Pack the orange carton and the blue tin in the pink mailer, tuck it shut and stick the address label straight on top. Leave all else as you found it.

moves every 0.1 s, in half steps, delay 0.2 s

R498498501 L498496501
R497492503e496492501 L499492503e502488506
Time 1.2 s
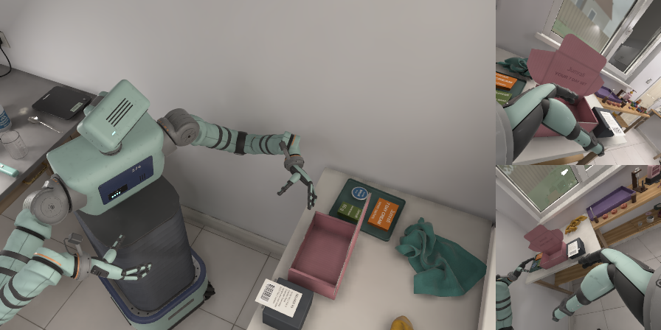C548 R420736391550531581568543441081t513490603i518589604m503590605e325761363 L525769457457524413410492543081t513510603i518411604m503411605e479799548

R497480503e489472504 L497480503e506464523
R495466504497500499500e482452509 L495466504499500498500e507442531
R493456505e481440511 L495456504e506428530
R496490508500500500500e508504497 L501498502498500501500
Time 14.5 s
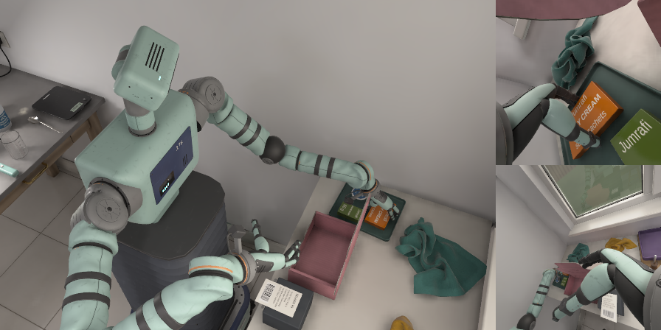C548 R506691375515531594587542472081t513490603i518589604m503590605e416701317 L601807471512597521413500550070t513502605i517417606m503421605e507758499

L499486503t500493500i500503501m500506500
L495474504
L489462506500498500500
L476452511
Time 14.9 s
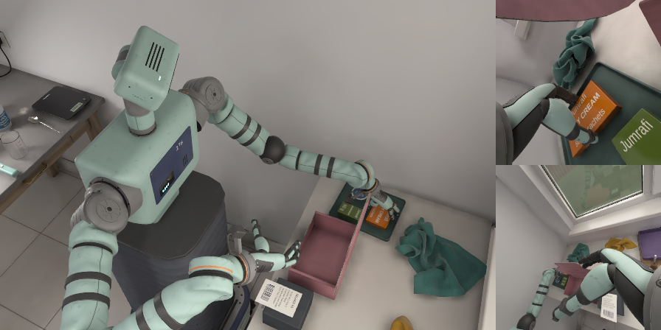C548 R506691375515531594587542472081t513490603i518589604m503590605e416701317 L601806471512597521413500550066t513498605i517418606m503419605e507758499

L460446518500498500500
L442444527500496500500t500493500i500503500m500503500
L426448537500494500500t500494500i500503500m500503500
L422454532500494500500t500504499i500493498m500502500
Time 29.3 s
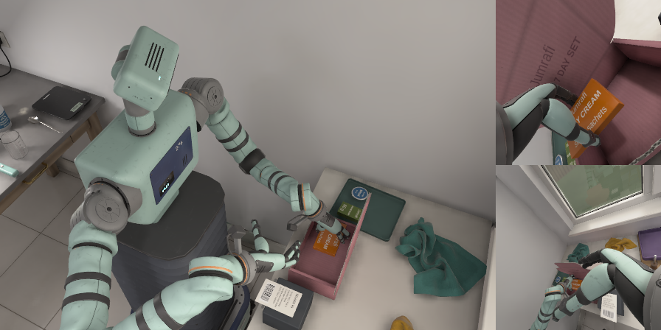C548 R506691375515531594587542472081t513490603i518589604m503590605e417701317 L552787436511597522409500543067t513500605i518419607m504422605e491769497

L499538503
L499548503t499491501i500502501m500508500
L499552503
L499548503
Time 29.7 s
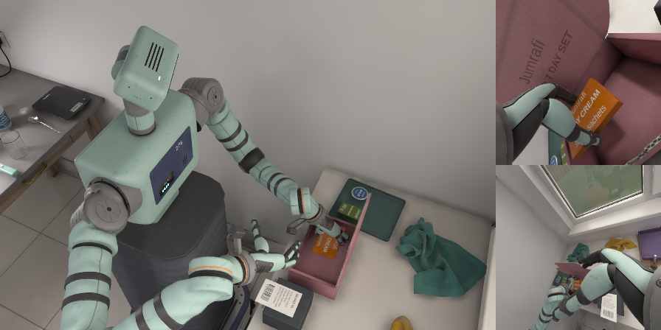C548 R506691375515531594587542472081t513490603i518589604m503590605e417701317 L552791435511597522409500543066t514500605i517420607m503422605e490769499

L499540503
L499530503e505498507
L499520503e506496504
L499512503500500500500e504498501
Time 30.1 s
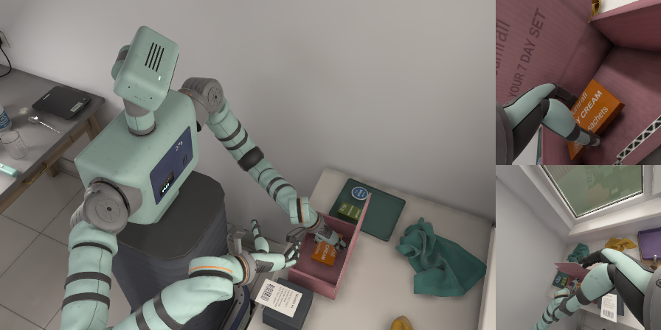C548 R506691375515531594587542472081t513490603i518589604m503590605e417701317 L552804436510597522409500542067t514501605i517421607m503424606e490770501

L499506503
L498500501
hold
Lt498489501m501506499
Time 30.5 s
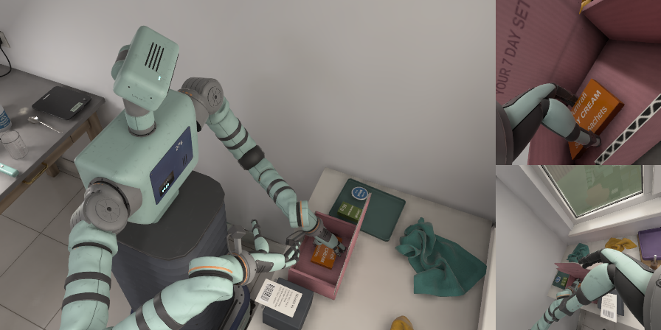C548 R506691375515531594587542472081t513490603i518589604m503590605e417701317 L552808436510597522409500542067t514501605i517421607m503424606e490769502

hold
hold
Lt500495500i500501500m500503500
Lt501500500i500499500m499500500
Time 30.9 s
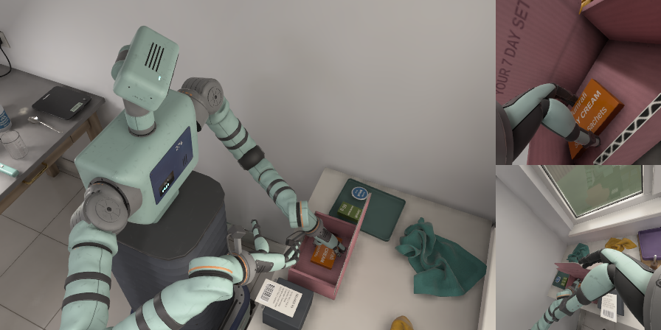C548 R506691375515531594587542472081t513490603i518589604m503590605e417701317 L552808436510597522409500542066t513501605i517421607m504423606e490769502

L499494503t501501500m500499500
L499490503t501501500i500498499m500498500
L499484503t500502500m500498500
L501474502m500498500
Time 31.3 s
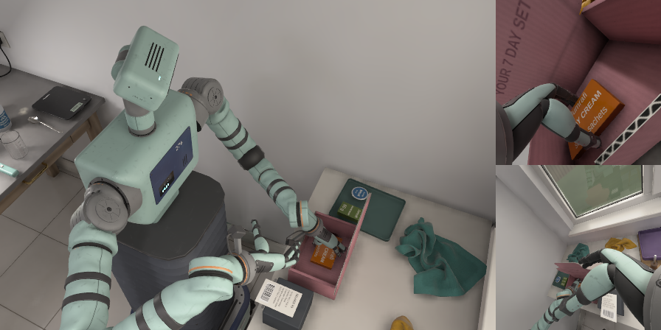C548 R506691375515531594587542472081t513490603i518589604m503590605e417701317 L552807436510597522409500542070t513503605i517420607m504422606e490769502

L501460502
L499446503t500501500i500494498m500495500
L501436510498498501500t500501500i501492498m500494500
L507432521496494501500t500502500
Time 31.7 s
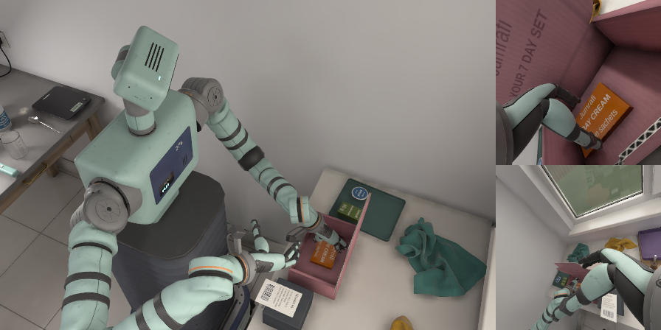C548 R506691375515531594587542472081t513490603i518589604m503590605e417701317 L552801436510597522409500542071t513505605i517422607m504420606e490769501

L516438539492490501500i501495499e506496511
L524448557487486500500
L533462569484482502500
L536476577480478503500
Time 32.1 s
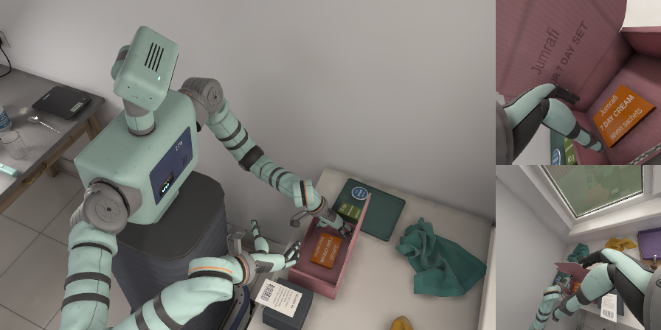C548 R506691375515531594587542473081t513490603i518589604m503590605e417701317 L554787442509598517407502537079t513507604i518416606m503414606e490769501

L536486577478476504500
L537494574478476504500
L537500574478476504500e498496541
L537504574477476502500
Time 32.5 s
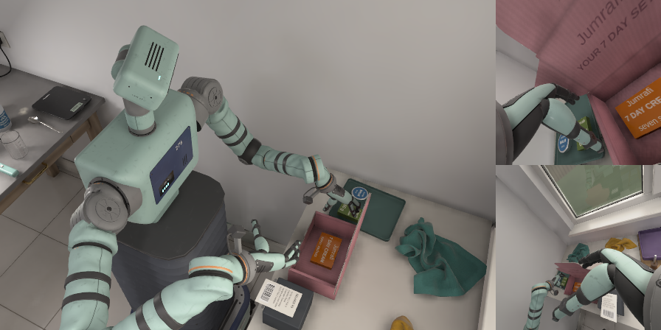C548 R506691375515531594587542472081t513490603i518589604m503590605e417701317 L562783457505600503402504521080t513507604i518415606m503414606e489769508

L540510571479476501500
L544518569480478503500
L548526570480478503500
L553534571482480502500
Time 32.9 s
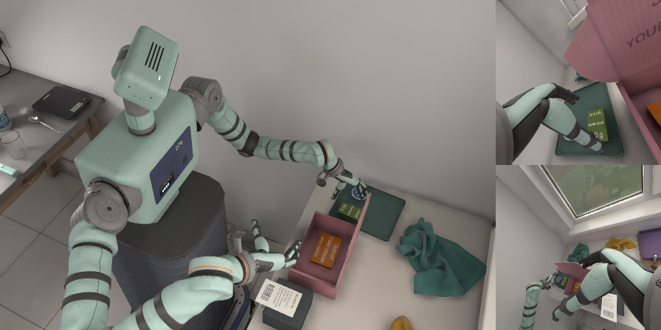C548 R506691375515531594587542472081t513490603i518589604m503590605e417701317 L570785470503599488400504505080t513507604i518415606m503414606e488769517

L549536566484482502500
L543534557487484500500
L534526543491488499500
L521516529494492500500
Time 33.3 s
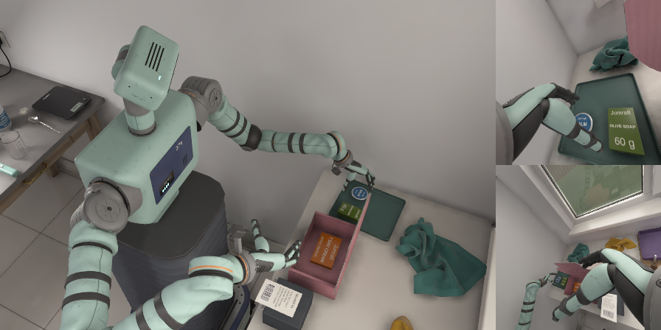C548 R506691375515531594587542472081t513490603i518589604m503590605e417701317 L582793487504596473401501488080t513507604i518415606m503414606e489767522

L510506516496496499500
hold
hold
L498498501t500499500i500499499
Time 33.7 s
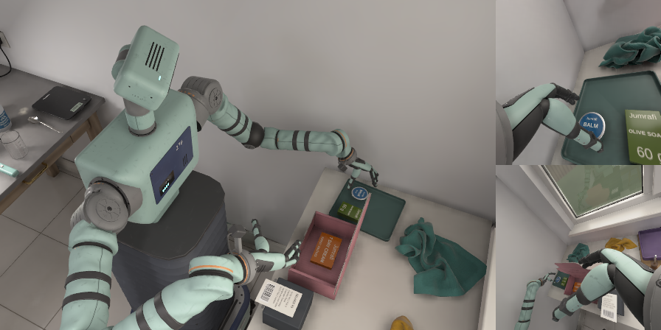C548 R506691375515531594587542472081t513490603i518589604m503590605e417701317 L586797492505595469401500483080t513507604i518415606m503414606e491765524

L498506501t500496500i500503500m500504500
L497514499i500503500
L497524499t500495501i500502501m500501500
L498532501t499499500i500501500m500501500
L498528501t500497500i500502500
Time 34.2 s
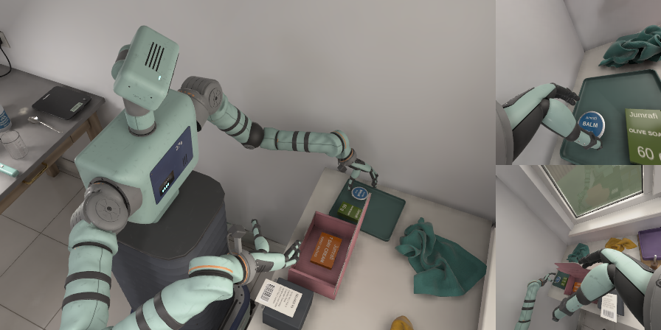C548 R506691375515531594587542472081t513490603i518589604m503590605e417701317 L586798492506595469401500483074t513504605i518417606m504417606e490765523

L498520501t500493501i500504501m500502500
L498518501t500501500i500500499m500501500
L498516501i500499499
L498510501
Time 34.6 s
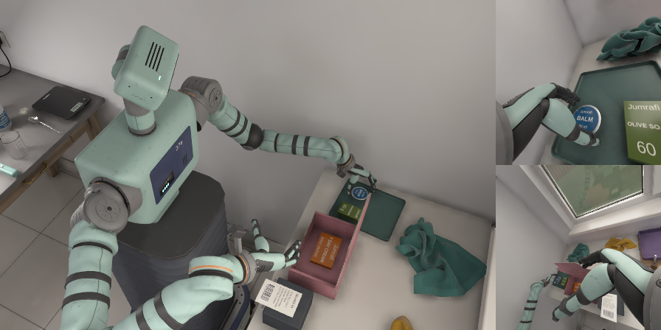C548 R506691375515531594587542472081t513490603i518589604m503590605e417701317 L586804492505595469401500483070t513501605i518419606m504418606e490766523

hold
hold
Lt500499499i500503500m500502499
Lt500497499i500506500m500504499
Lt500496500i500506500m500505500
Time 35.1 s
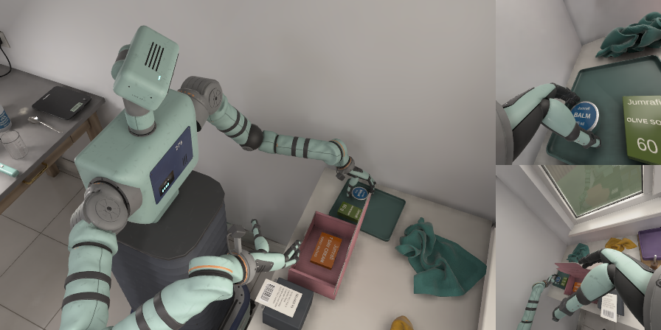C548 R506691375515531594587542472081t513490603i518589604m503590605e417701317 L586807492506595469401500483071t513502605i518419605m504418606e489766522

Lt500494500i500506500m500506500
Lt500494500i500506500m500506500
Lt500495500i500506500m500505500
Lt500495500i500506500m500505500
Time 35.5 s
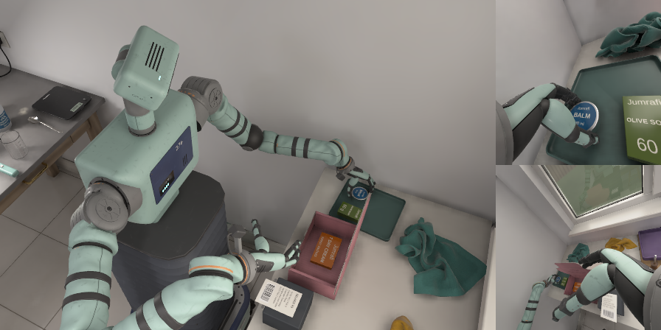C548 R506691375515531594587542472081t513490603i518589604m503590605e417701317 L586808492506595469401500483059t513497604i518426605m504424605e489766522

Lt500499500i500501500m500505500
Lm500505500
Lt500494500i500504500m500501500
Lt500487500i500508500m500501500
Lt501482499i500510500m500503500
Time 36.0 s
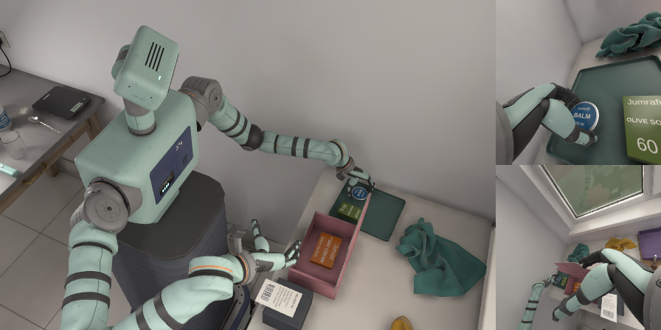C548 R506691375515531594587542472081t513490603i518589604m503590605e417701317 L586808492506595469401500483054t513496604i518429605m504430605e489766522

Li499510499
L499490503i499511499m500506499
L498480501
L495466498
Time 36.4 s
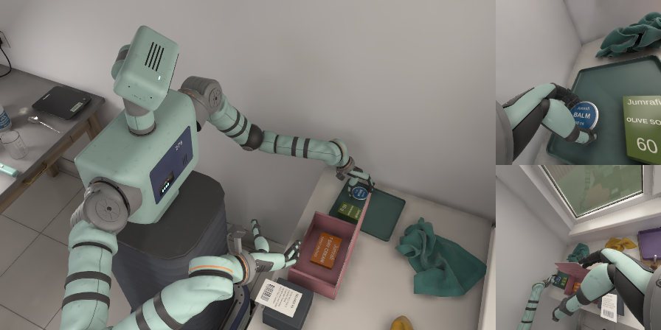C548 R506691375515531594587542472081t513490603i518589604m503590605e417701317 L586807492506595469401500483051t513493605i518430605m504429605e489766522

L489452493
L477440483
L464432470
L455432457
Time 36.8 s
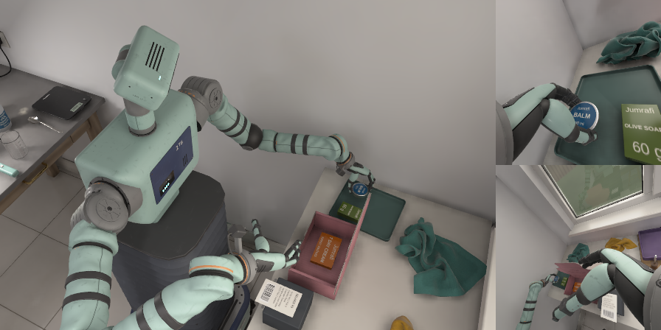C548 R506691375515531594587542472081t513490603i518589604m503590605e417701317 L585801491506595469401500483051t513494605i518430605m503429605e489766523

L449438446
L447454434
L449470423
L452482413e488514449
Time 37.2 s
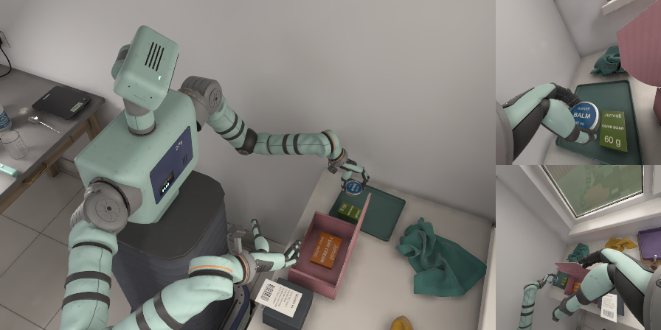C548 R506691375515531594587542472081t513490603i518589604m503590605e417701317 L576787482506595469402501483051t513494605i518430605m503429605e486769520

L453492409e490512446
L454496406e489510445
L453496404e504502463
L454496406e518494479
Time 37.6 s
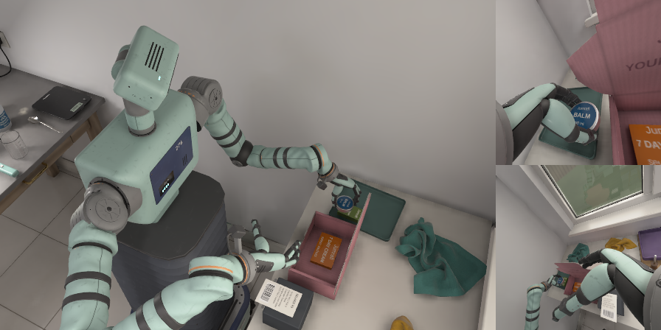C548 R506691375515531594587542472081t513490603i518589604m503590605e417701317 L566783463506595470402500483051t513494605i518430605m503429605e482772509

L455498408e522492477
L455498408e529488473
L455498408e528486467
L459500413e530484464
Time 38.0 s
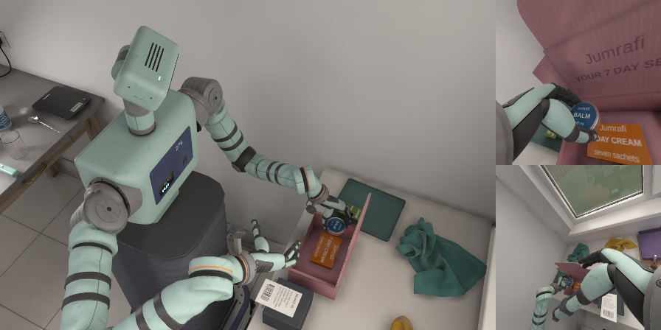C548 R506691375515531594587542472081t513490603i518589604m503590605e417701317 L555783439506595470402501483051t513494605i518430605m503429605e484772502

L460502417e537480466
L465508430e537478474
L472510446e525482476
L482508466e515490482
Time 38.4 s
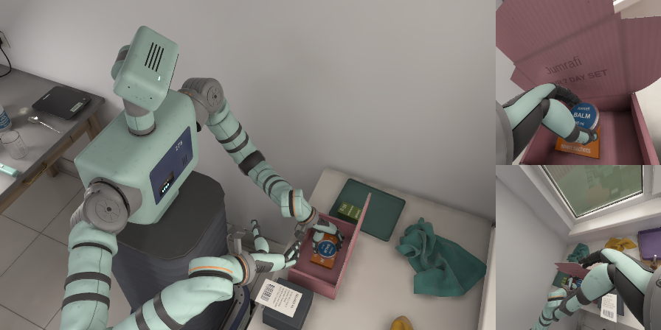C548 R506691375515531594587542472081t513490603i518589604m503590605e417701317 L546785420506595470402501483051t513494605i518430605m503429605e491769495

L488506483e511494490
L494502494e507496495
Le504496499
hold
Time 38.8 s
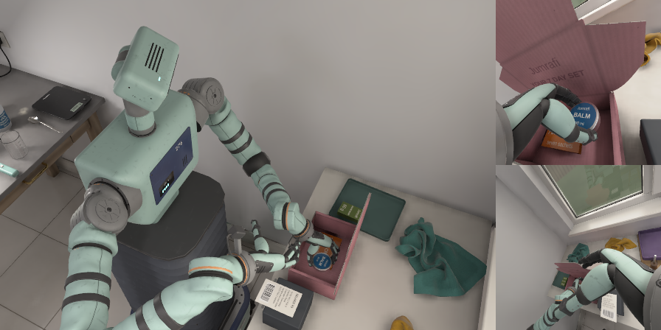C548 R506691375515531594587542472081t513490603i518589604m503590605e417702317 L543787413506595470402501483051t513494605i518430605m503429605e495766491

hold
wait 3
L499498504t500484499
hold
hold
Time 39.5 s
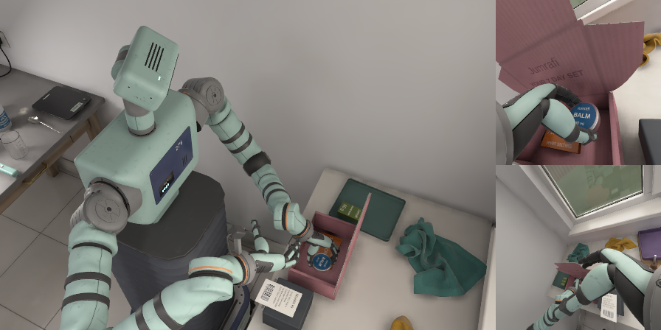C548 R506691375515531594587542472081t513490603i518589604m503590605e417701317 L543787413506595469401500483051t513494605i518430605m503429605e495766491

hold
L501508502
L501522504
L499540504
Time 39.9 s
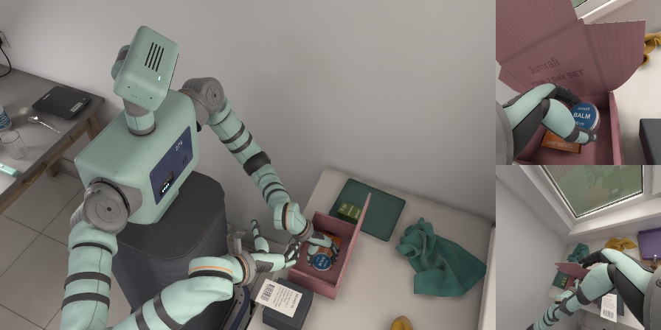C548 R506691375515531594587542472081t513490603i518589604m503590605e417701317 L543787413506595469401500483051t512494605i518430605m503429605e495766491

L499554504
L499558503e503500509
L499554503e505498507
L499540503e503498501
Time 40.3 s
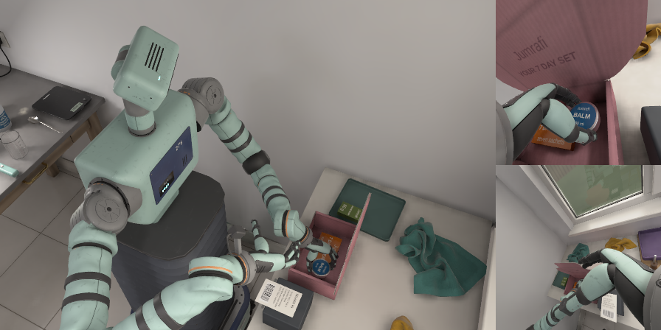C548 R506691375515531594587542472081t513490603i518589604m503590605e417701317 L543796413506595469401500483051t512494605i518430605m503429605e495766493

L499526503
L499516503
L499508503
hold
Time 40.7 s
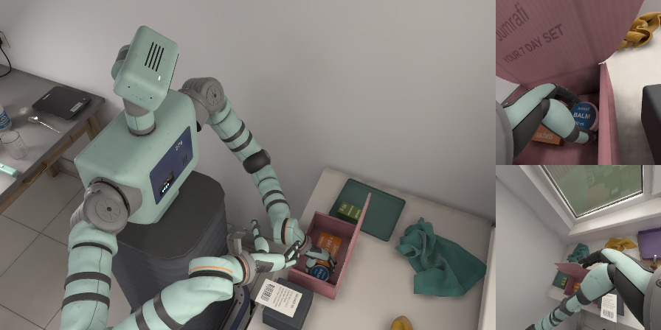C548 R506691375515531594587542472081t513490603i518589604m503590605e417701317 L543807413506595469401500483051t512494605i518430605m503429605e495766494

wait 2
Lt501492500i500505500m500502500
L499494503t500501500i500501500m500501500
L499492503i500499500m500499500
L499488503t500501500i500498500m500498500
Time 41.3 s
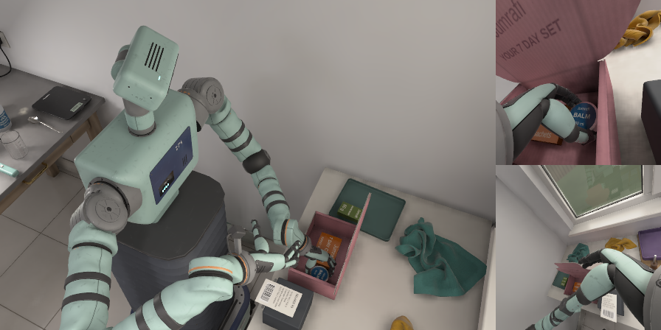C548 R506691375515531594587542472081t513490603i518589604m503590605e417701317 L543807413506595469401500483052t512494605i518430606m503429605e495766494

L499480503t500501500i500497500m500497500
L499470503t500502500i500497500m500497500
L499456503t500508500i500491500m500492500
L499442503t500507500m500492500e506496494
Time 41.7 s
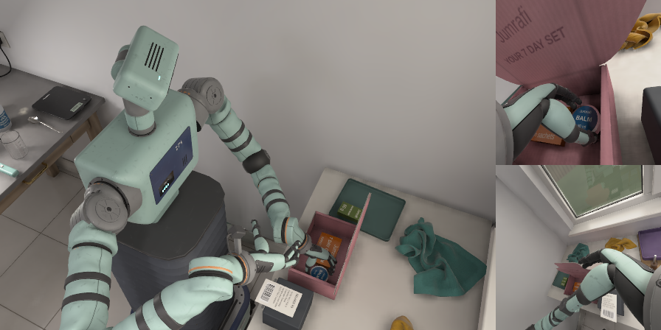C548 R506691375515531594587542472081t513490603i518589604m503590605e417701317 L543804413506595469401500483057t512496605i518428606m503427605e495766494

L498436505501504497500i500494500e510496499
L495434510501510496500t501501500e509496507
L493436517500516494500e512496521
L491442522499522492500e515492535
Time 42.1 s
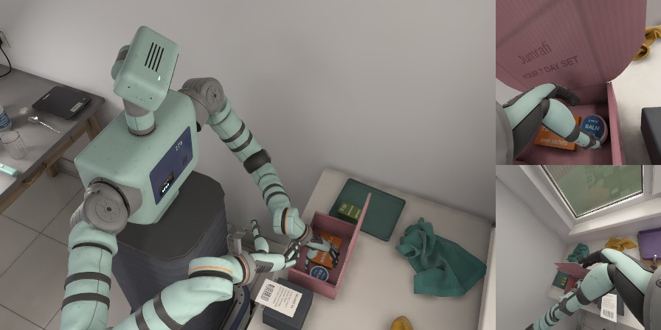C548 R506691375515531594587542473081t513490603i518589604m503590605e417701317 L543792414506595470401501485072t512503605i518419606m503419605e495766494

L488450527500528489500e519490546
L487454530500530487500e521484554
L485456531502530487500e523480558
L485456531502530487500
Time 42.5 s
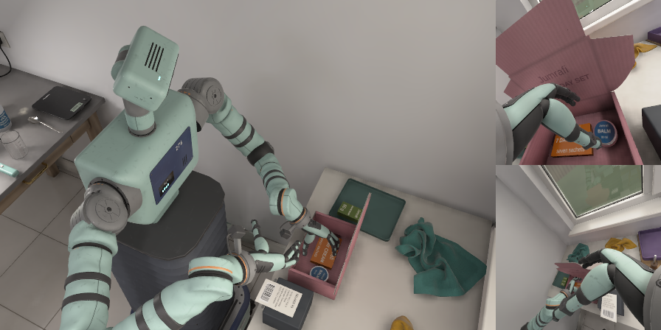C548 R506691375515531594587542473081t513490603i518589604m503590605e417701317 L541780418507595468400509503072t513503605i518419606m503418605e498765501

L486460526500528489500
L489466523499524492500
L493474517500516494500
L495482510501510496500
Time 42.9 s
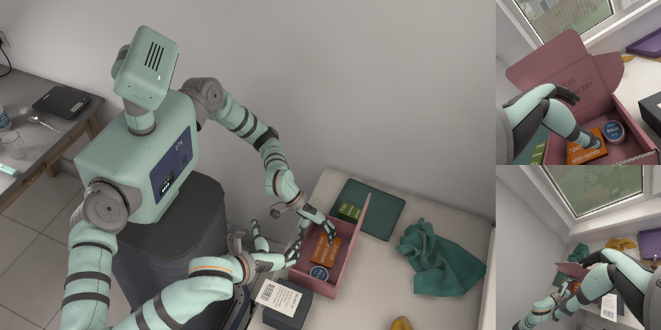C548 R506691375515531594587542472081t513490603i518589604m503590605e417701317 L538772424509594467405518525072t513503605i518419606m503418605e502760513

hold
hold
hold
hold
hold
